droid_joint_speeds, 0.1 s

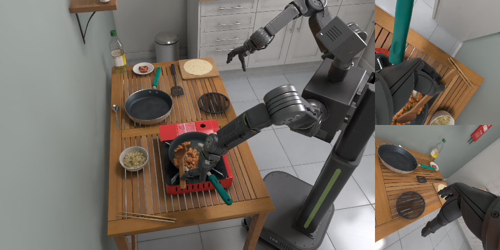R joints 139 18 -119 110 -87 69 -83, 486 -25 301, 0 0 -100, 98 -18 0, 81, tips 13 -10 103, 18 89 104, 3 90 105, -11 90 102, -24 88 86. L joints -5 139 -43 122 -110 23 75, 359 577 169, 72 55 -43, 47 8 88, 2, tips 13 -29 104, 17 -43 105, 4 -43 105, -11 -44 102, -23 -75 92. Torso joints 627. Camera -32 1091 1108, 42 -57 -71, -81 -58 -1

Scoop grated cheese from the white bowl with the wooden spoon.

[0.00, 0.01, 0.00, 0.00, 0.00, 0.00, 0.00, 0.00, 0.000, 0.000, 0.000, 0.000, 0.000, 0.000, 0.000, 0.000, 0.000, 0.000, 0.000, 0.000, 0.000, 0.000, 0.000, 0.23, 0.07, 0.02, -0.03, 0.59, 0.12, -0.61, 1.00, 0.023, -0.084, -0.106, -0.009, 0.068, -0.042, 0.009, 0.030, -0.016, 0.000, 0.022, -0.011, 0.000, 0.000, 0.000, -0.001]
